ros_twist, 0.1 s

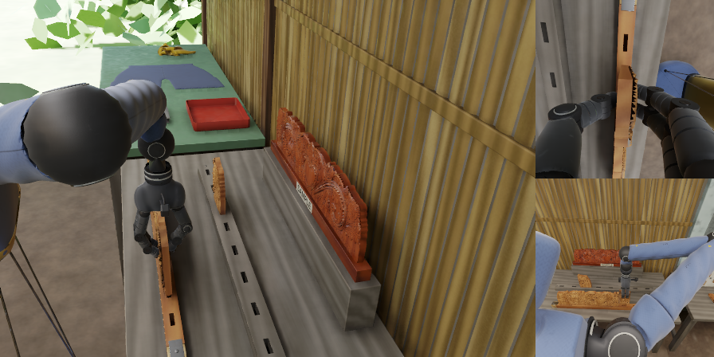R 506 -286 188, -1 0 -100, -100 8 1, 14, tips 0 -19 176, 15 18 178, -15 18 178. Base. Camera 384 -1250 898, 32 82 -48, 94 -35 4

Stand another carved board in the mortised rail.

twist: {linear: {x: 0.010, y: 0.009, z: -0.026}, angular: {x: 0.00, y: 0.00, z: 0.00}}
gripper: {position: 0.000}
thumb: {thumb_x: 0.000, thumb_y: 0.000, thumb_z: 0.000}
index: {index_x: 0.000, index_y: 0.000, index_z: 0.000}
middle: {middle_x: 0.000, middle_y: 0.000, middle_z: 0.000}
cmd_vel: {linear: {x: 0.000, y: 0.000}, angular: {z: 0.00}}
